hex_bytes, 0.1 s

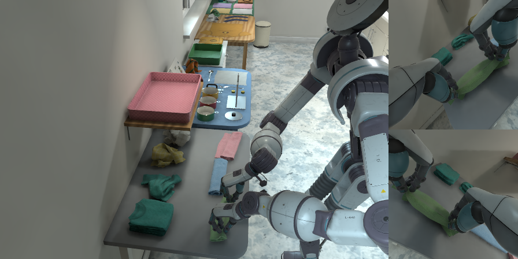R 150 1082 1062, -5 100 2, -99 -6 14, 0, tips 22 45 155, 30 65 156, 6 62 155. L 107 1083 896, -5 100 1, 90 5 -43, 0, tips 21 -48 154, 30 -68 156, 6 -69 154. Base. Camera 1892, -1 56 83, 100 1 0

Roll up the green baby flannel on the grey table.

7E981C7788098017C6FEF8008008008008008008008008007FB7F57767F18067DCFFF800800800800800800800800800800800800
